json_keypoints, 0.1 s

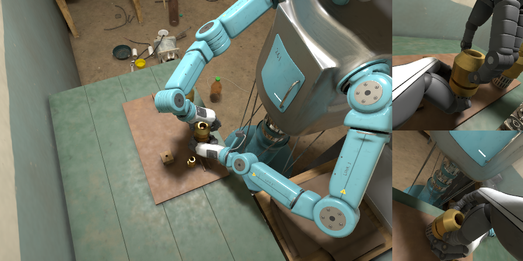R 411 57 900, 0 1 -100, -99 17 1, 51, tips 15 13 125, 24 79 125, 6 79 125. L 412 58 826, -6 -81 -59, -100 8 0, 42, tips 16 -18 124, 22 -75 125, 4 -76 126. Base. Camera 569 457 1664, -15 -45 -88, -96 26 3
{"right": {"points": [411.2, 55.8, 1020.2, 445.6, 50.8, 900.0, 375.8, 62.5, 900.3], "thumb": [15.5, 12.9, 124.5], "index": [24.3, 78.8, 125.3], "middle": [6.1, 78.5, 125.4]}, "left": {"points": [419.4, 155.0, 896.7, 380.8, 60.9, 825.9, 442.9, 55.9, 826.0], "thumb": [15.6, -17.8, 124.4], "index": [21.6, -74.7, 125.3], "middle": [4.4, -75.7, 125.6]}, "base": [0.0, 0.0, 0.000]}

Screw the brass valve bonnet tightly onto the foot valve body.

{"right": {"points": [411.3, 55.8, 1021.1, 438.2, 51.5, 901.0, 383.4, 61.9, 901.2], "thumb": [16.3, 31.0, 122.0], "index": [23.1, 69.9, 124.3], "middle": [6.2, 69.7, 123.5]}, "left": {"points": [418.0, 155.3, 897.6, 388.1, 60.1, 826.8, 435.4, 57.0, 826.9], "thumb": [19.3, -55.8, 111.4], "index": [20.0, -49.4, 117.5], "middle": [4.8, -60.2, 121.2]}, "base": [0.1, -0.1, 0.000]}
